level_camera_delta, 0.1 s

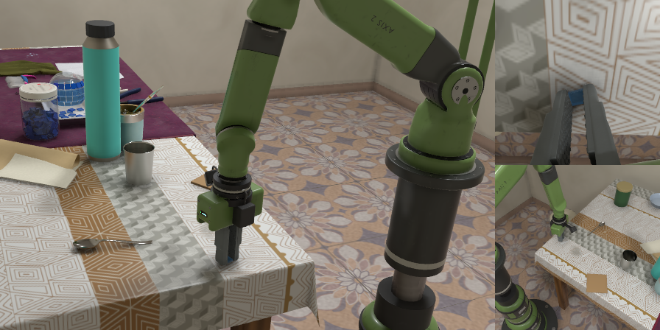R 5 601 909, 0 100 0, 75 0 66, 14. Camera 598, 3 41 91, 100 -7 0

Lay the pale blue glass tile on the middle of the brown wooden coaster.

R500498500500500500494
